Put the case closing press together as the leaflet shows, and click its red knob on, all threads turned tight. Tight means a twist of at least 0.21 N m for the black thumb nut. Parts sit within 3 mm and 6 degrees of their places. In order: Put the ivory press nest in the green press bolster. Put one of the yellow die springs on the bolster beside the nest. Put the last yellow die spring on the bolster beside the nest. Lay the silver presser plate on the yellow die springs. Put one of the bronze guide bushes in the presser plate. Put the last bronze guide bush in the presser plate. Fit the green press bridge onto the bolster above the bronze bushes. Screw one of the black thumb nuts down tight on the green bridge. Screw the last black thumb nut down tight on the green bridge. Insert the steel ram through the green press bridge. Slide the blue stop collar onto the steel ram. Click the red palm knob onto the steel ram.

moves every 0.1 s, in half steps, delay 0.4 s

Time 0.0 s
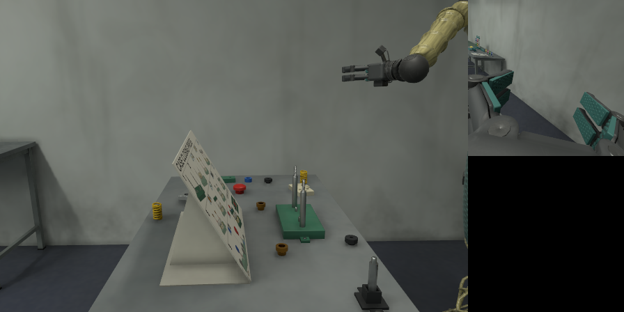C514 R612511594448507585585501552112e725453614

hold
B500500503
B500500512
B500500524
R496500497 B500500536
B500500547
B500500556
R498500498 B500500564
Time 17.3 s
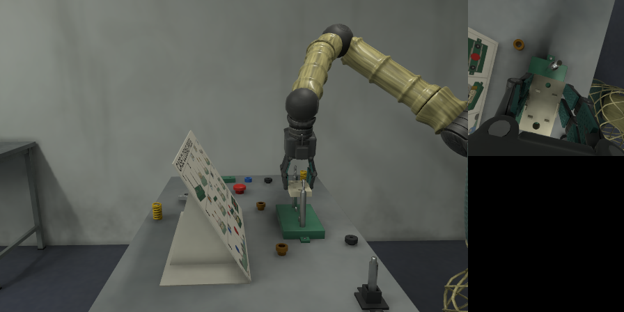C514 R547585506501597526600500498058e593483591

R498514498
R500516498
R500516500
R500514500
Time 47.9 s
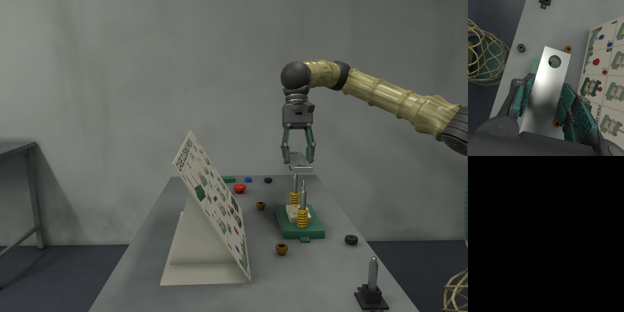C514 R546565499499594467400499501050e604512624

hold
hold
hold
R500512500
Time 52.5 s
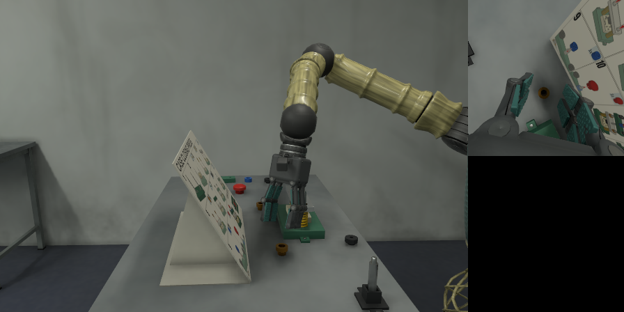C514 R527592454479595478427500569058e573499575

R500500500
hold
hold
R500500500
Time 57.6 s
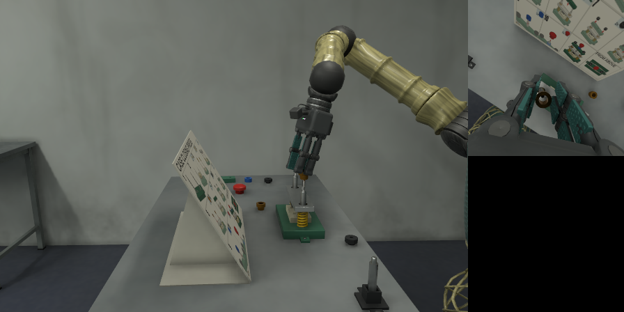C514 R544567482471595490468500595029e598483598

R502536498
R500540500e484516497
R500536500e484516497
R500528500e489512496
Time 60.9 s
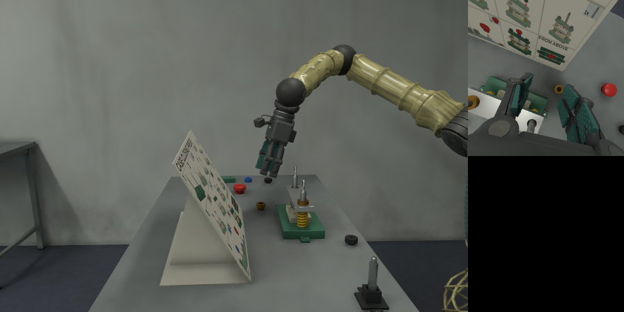C514 R524578520470595497490501600058e607497619

R499524504
R500508498500502500500
hold
hold
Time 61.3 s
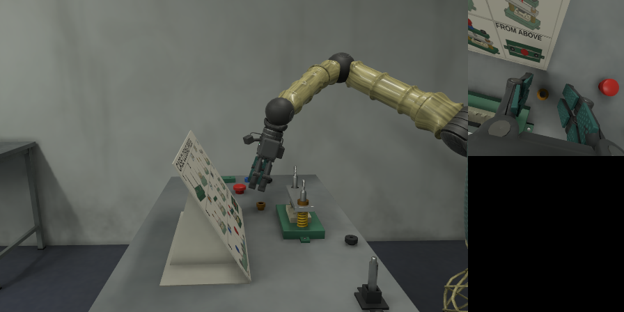C514 R519592531469595500501501600058e607505623

hold
hold
R502498498
hold
R500498498
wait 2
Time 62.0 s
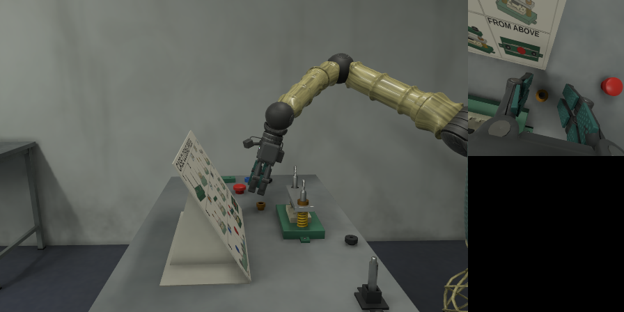C514 R519594531469595500502501600058e606505623

hold
R502514498
R502532498
R500542500e488518500
R500540500e488520500
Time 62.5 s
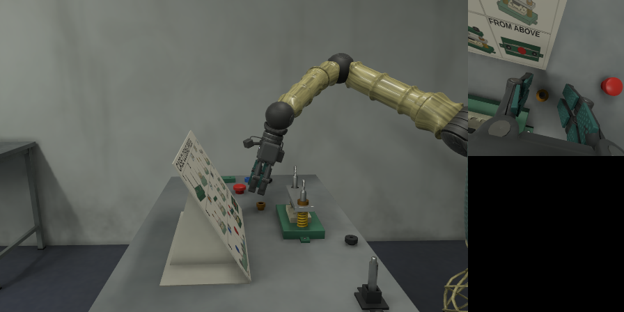C514 R519594531469595500502501600058e606505623

R500530498
R500520498500500500490
R500510500
R502504500
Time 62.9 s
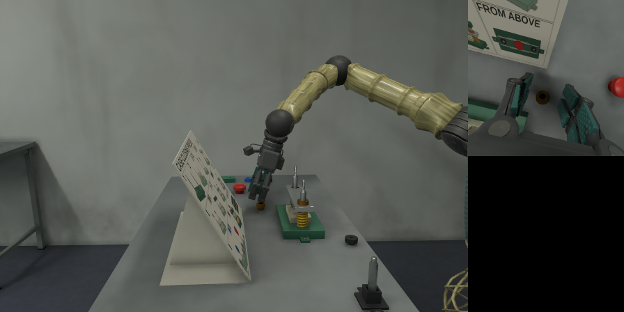C514 R519601531469595500502500600058e605507623

hold
R500500498500500500463
hold
hold
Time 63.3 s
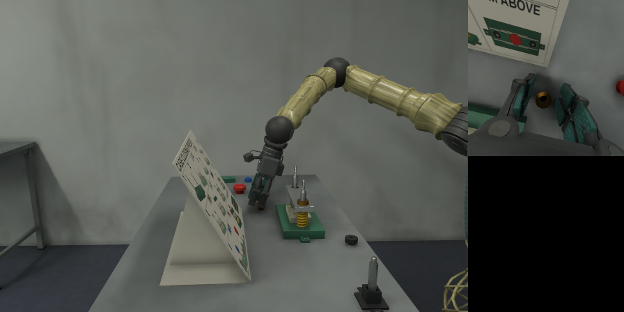C514 R519605531469595500502501600048e603509622

hold
hold
hold
R502476500
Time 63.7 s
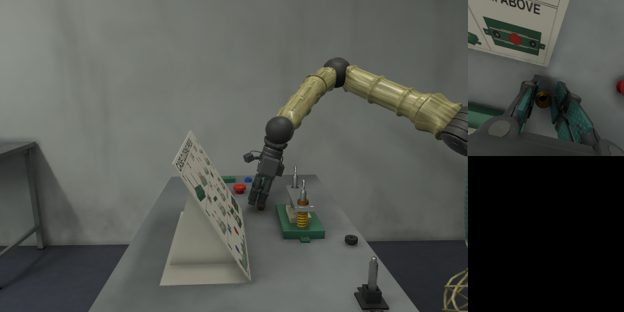C514 R519605531469595500502501600029e603509622

R502450498
R507424495500498500500
R512410492502496500500
R522404490502496500500
R533406486500496500500
R547410481500496500500
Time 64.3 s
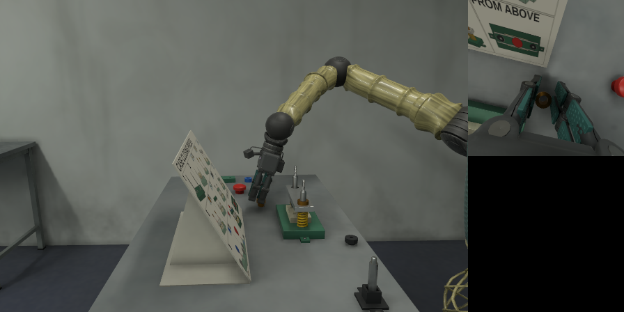C514 R519600531469595500502501600028e605508623

R556418476500496498500
R565428472500496498500e529482510
R571438469500494500500
R575456470
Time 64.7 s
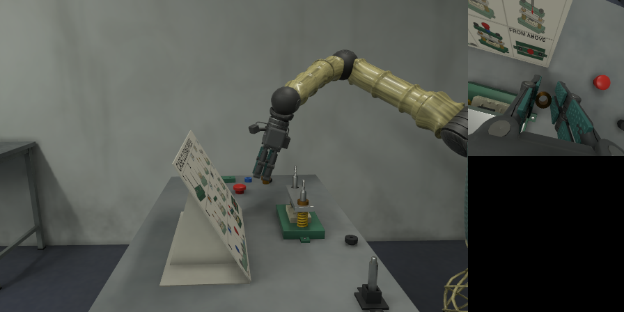C514 R524580529469595499499500600028e611501625

R573472472500496498500
R553494478
R531510486
R514512493
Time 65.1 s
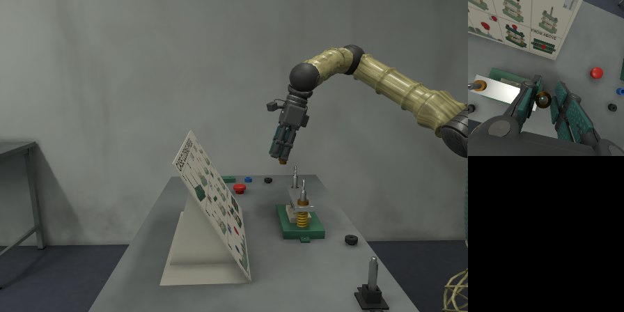C514 R538564523468595498495500600028e618497627

hold
hold
hold
R480504498
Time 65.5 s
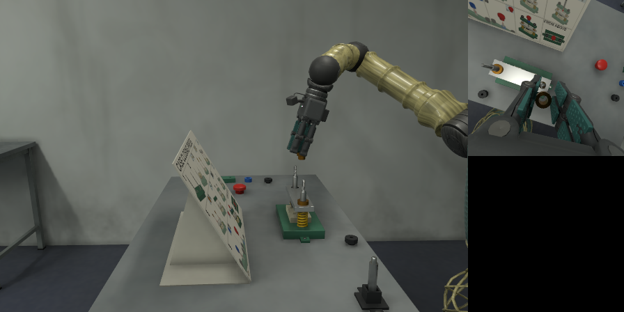C514 R550562519469595498493500600028e621495627

R464508495
R471518494
R486528497
R496536501
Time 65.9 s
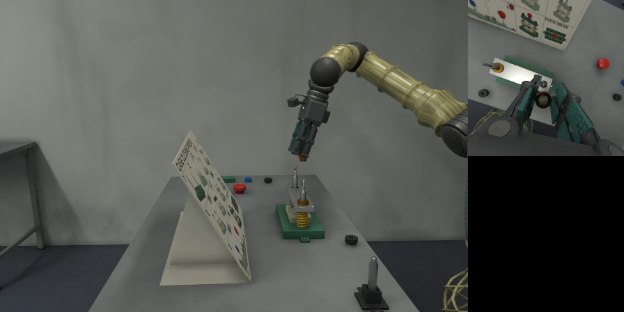C514 R548563519469595498493500600028e620494626

R500544500
R500538498
R500526498
R502528498
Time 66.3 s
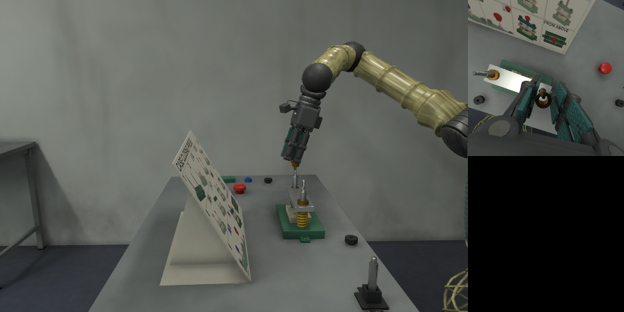C514 R544568518469595498494500600028e617495625

R502538500
R500542498
R500536498e487518502
R502526498
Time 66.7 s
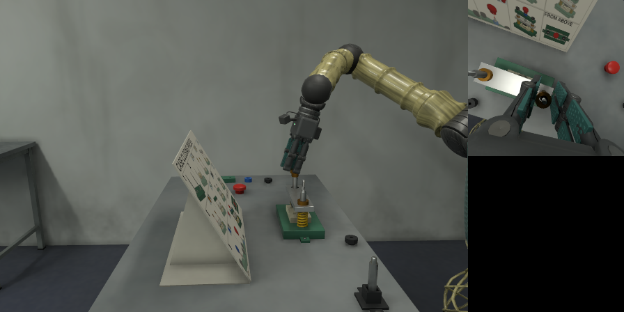C514 R544575518469595498494500600029e615497624

R500520498
R500514498
R500512498
hold
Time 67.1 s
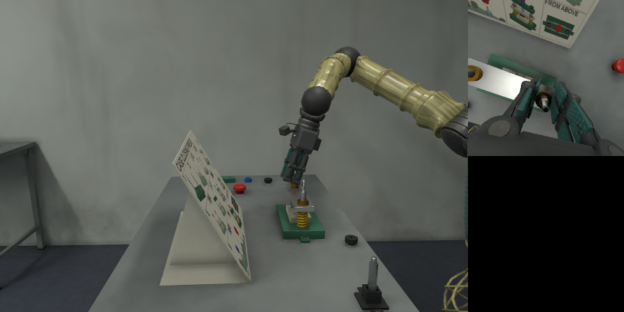C514 R544583518469595498494500600028e613499624

hold
R500502498500498500517
R500500498
R500500498500500500500
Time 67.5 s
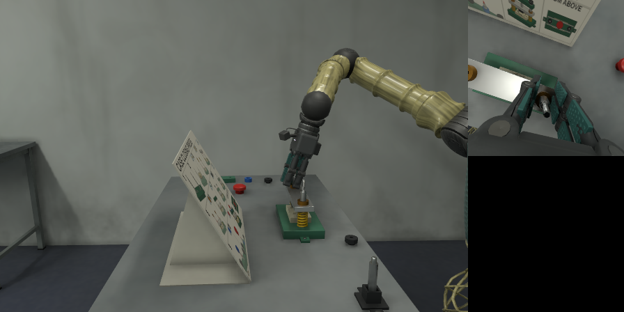C514 R544586518469595498493500600028e612501624

R500494500
R500474500
R500452500
R502430498
R500418500
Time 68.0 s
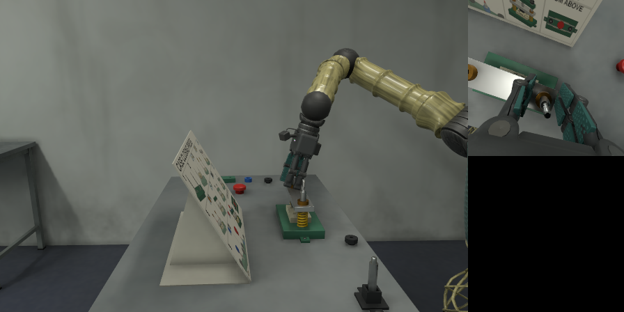C514 R544586518469595498493500600046e612501624

R495428503
R489450512
R475472534
R458488557
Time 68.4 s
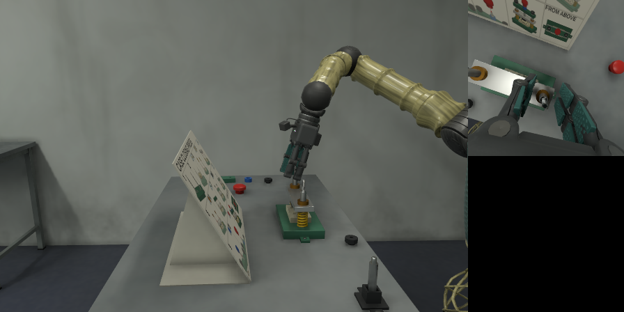C514 R544574518469595498493500600046e616496625

R445502573e516540532
R439510580502500500522e514546533
R438514584e513542529
R441518582500500502500e515536525
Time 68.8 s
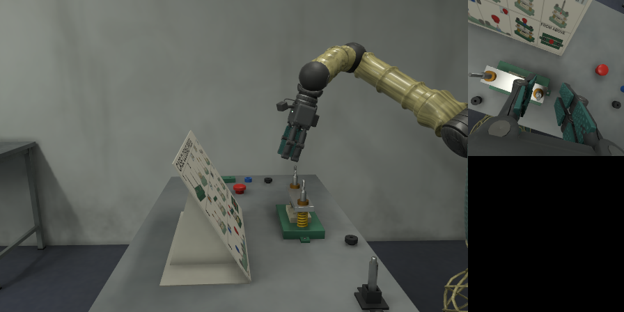C514 R541565522469595498493500600046e619496627

R441520582e514534523
R439522582502498502500e509530518
R439524582e505530515
R441526580
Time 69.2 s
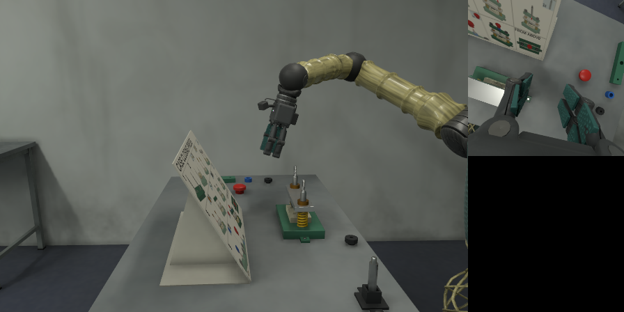C514 R528566539470595498493500600068e622505633

R441526580
R439526580502500502500
R439528580
R442528578
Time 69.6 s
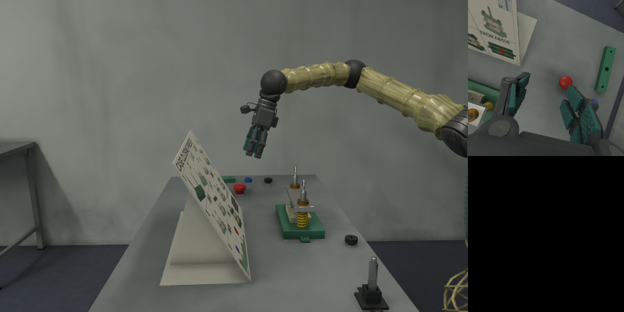C514 R515571557469595497492500600068e624512637

R442530578502500502500
R442530578
R442534578499498504500
R442534576
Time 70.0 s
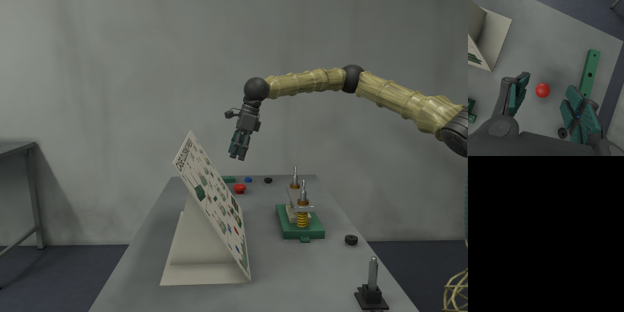C514 R500578577469595497491500600068e622517638

R445536573502500502500
R448536565
R464532546
R478524526
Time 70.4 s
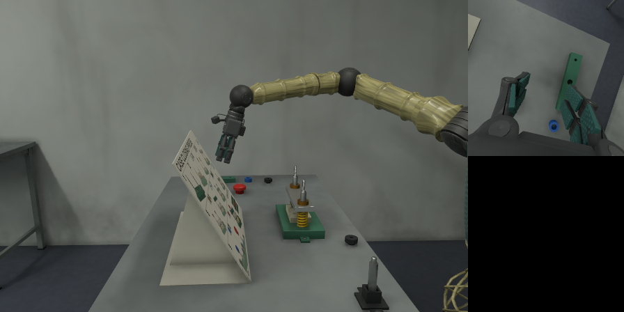C514 R487585595468595496490501600068e618520637

R490512510
hold
R501498496
hold
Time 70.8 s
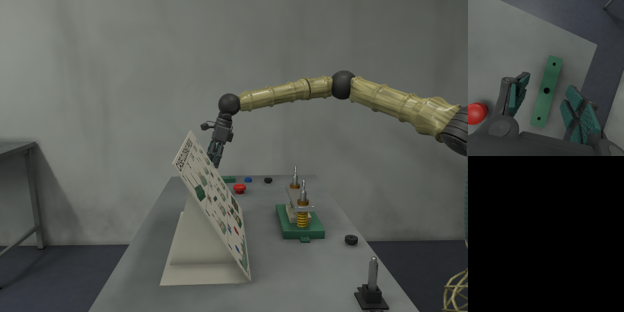C514 R478592607468595497490500600068e614522635

R500502498
R500516498
R501534496
R501546496
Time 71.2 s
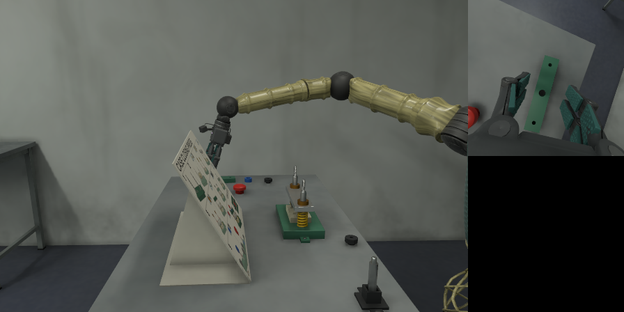C514 R477594608467594497490500600068e613523634

R502548498
R502536498
R500522498500500502488
R500510498
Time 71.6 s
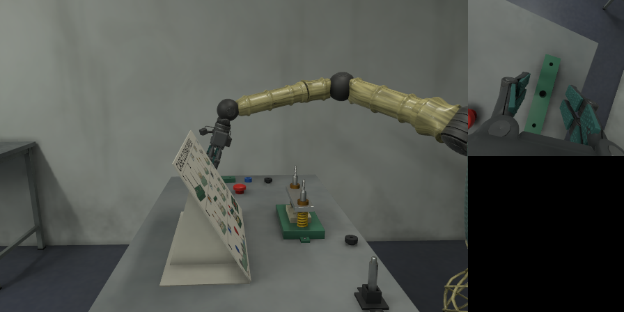C514 R477599608467594497491500600068e612524634

R500504498
R500500498
hold
R500498498500500500461
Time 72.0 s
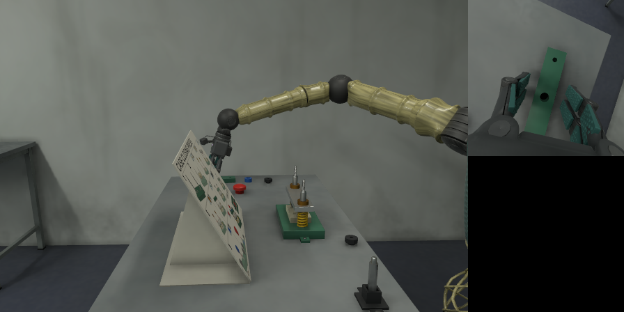C514 R477606608467594497491500600066e611526634

hold
hold
hold
hold
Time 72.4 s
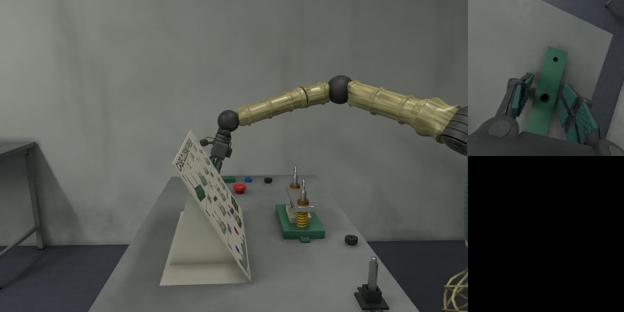C514 R477607608466594497491500600056e611526634

hold
R503476496
R506450491500498500500
R518430469500492500500
R532426443500486500500
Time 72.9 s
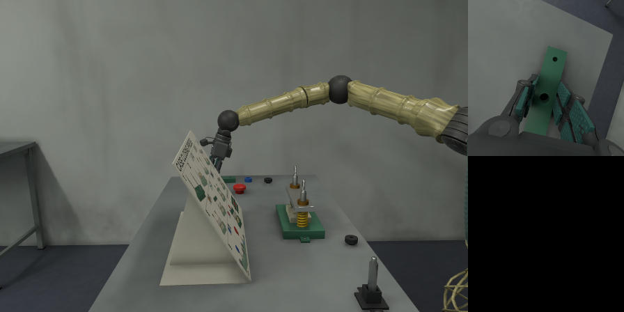C514 R477607608466594497491500600038e611526634

R539430426502478500500
R545440415500470498500
R549448410500466498500
R551454410500464500500
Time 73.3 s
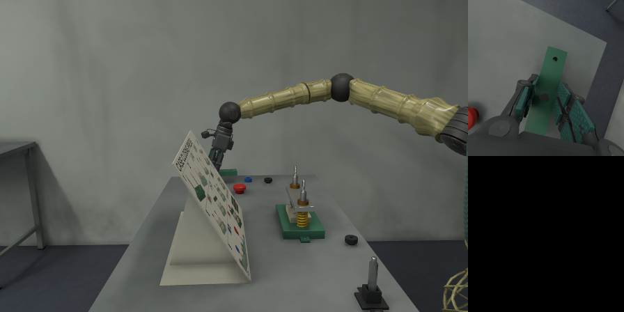C514 R480597604466594495487500599038e614524635

R551458410498464500500
R552462411498462498500
R552468412498462498500
R551468408498464498500e498496498
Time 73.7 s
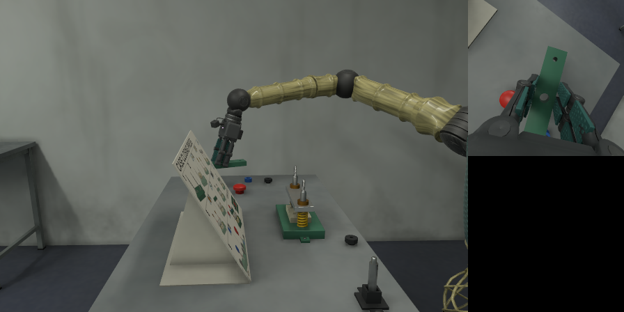C514 R489585586468594489465499594038e618521637

R551466406500464500500
R553468407500462500500
R553470407500462500500
R554472405498464498500
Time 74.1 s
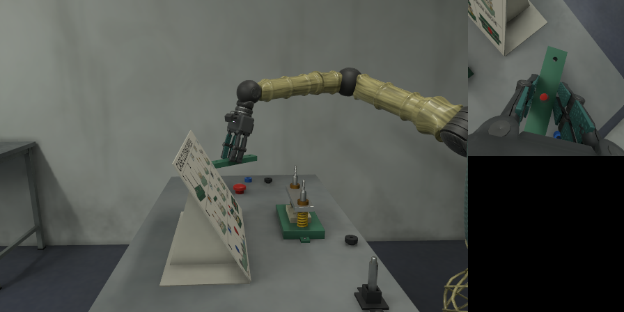C514 R501577567473594481441499581038e621519638

R554474405498464498500
R554476405500462500500
R554478405500462500500
R554478405498462498500
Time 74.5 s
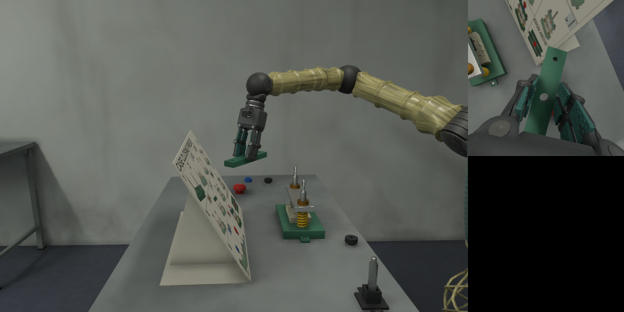C514 R512571547479594475421499561038e619516636

R554480405498464498500
R554484405498464500500
R553488407500464500500
R550492414500466500500
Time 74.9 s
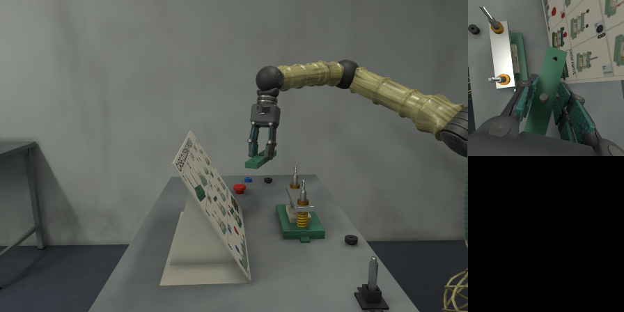C514 R523566526487595470407499538038e615511632

R538500434498474500500
R525506458498482500500
R512506480
hold
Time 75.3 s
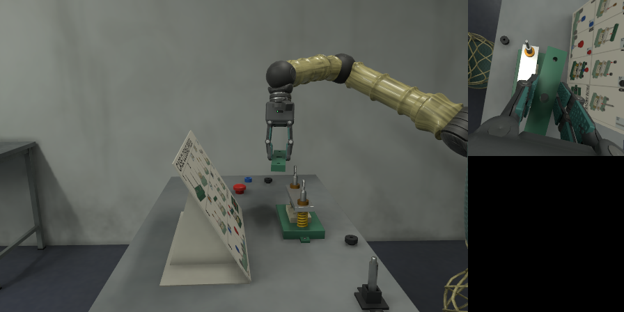C514 R535564507495595468401499512038e608505624

hold
hold
R520500500
R541504500
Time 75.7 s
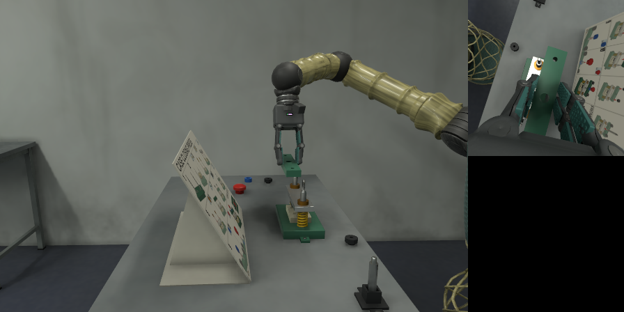C514 R539565499499594467400499501038e604503620

R539508500
R523512498
R509514498500500498500
R504510499
R502506500
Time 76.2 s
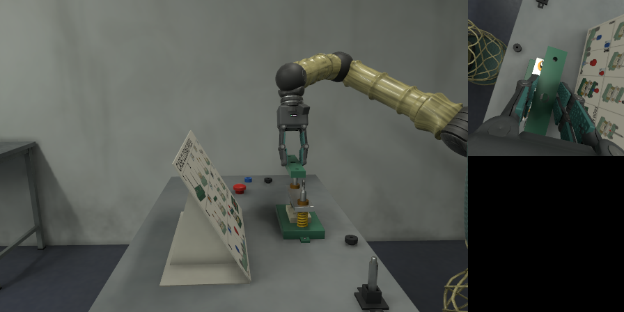C514 R544566499499594467400499501038e605504621

R500506500
hold
hold
hold
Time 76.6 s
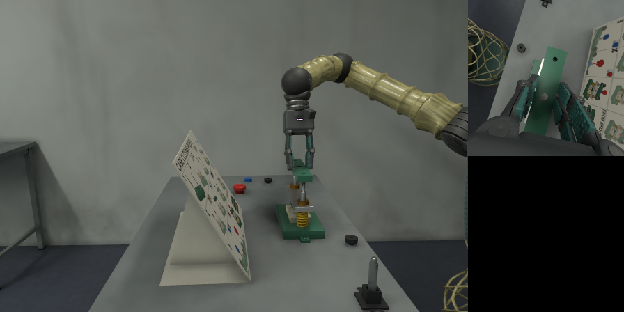C514 R547569499499594467400500501038e606505622

R502512498
R500526500
R500526500
R502520500
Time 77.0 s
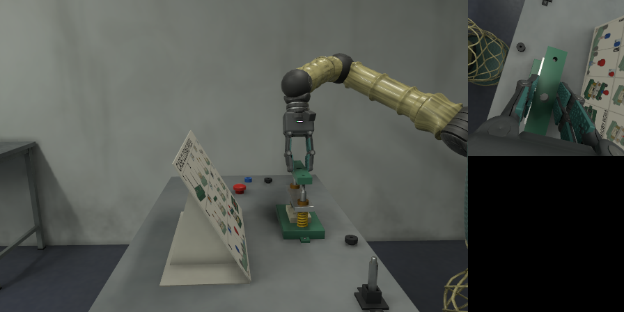C514 R547570499499594467400500501038e606505622

R502512498
R500508498
hold
hold
